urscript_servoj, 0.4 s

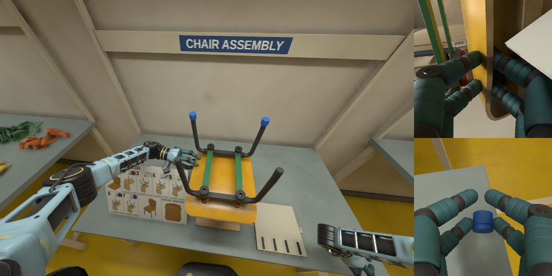R joints 56 66 -125 88 -144 77 76, 235 -586 792, -18 -80 -57, -98 22 0, 6, tips 19 -13 130, 19 9 129, -19 18 131, -19 -19 131. L joints 56 36 -83 54 -18 73 61, 511 88 979, -11 -98 -17, 10 16 -98, 1, tips 19 10 130, 19 -7 130, -19 -7 130, -19 11 130. Torso joints 799. Base. Camera 136 6 1503, 72 6 -70, 8 -100 0
servoj([0.9775, 1.1466, -2.1883, 1.5390, -2.5160, 1.3525, 1.3346]) # right
rq_move(241) # right
set_thumb([0.019, -0.013, 0.130]) # right
set_index([0.019, 0.009, 0.129]) # right
set_middle([-0.019, 0.018, 0.131]) # right
set_ring([-0.019, -0.019, 0.131]) # right
servoj([0.9817, 0.6220, -1.4434, 0.9480, -0.3213, 1.2744, 1.0572]) # left
rq_move(253) # left
set_thumb([0.019, 0.010, 0.130]) # left
set_index([0.019, -0.007, 0.130]) # left
set_middle([-0.019, -0.007, 0.130]) # left
set_ring([-0.019, 0.011, 0.130]) # left
set_torso([0.799])
set_base([0.000, 0.000, 0.0000])

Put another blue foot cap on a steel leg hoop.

servoj([0.9774, 1.1463, -2.1890, 1.5384, -2.5158, 1.3516, 1.3348]) # right
rq_move(255) # right
set_thumb([0.019, -0.004, 0.126]) # right
set_index([0.019, -0.002, 0.123]) # right
set_middle([-0.019, -0.001, 0.123]) # right
set_ring([-0.019, 0.000, 0.123]) # right
servoj([0.9869, 0.6275, -1.4476, 0.9595, -0.3275, 1.2637, 1.0657]) # left
rq_move(255) # left
set_thumb([0.019, -0.016, 0.113]) # left
set_index([0.018, 0.024, 0.110]) # left
set_middle([-0.019, 0.027, 0.106]) # left
set_ring([-0.019, -0.029, 0.094]) # left
set_base([0.000, 0.000, -0.0001])
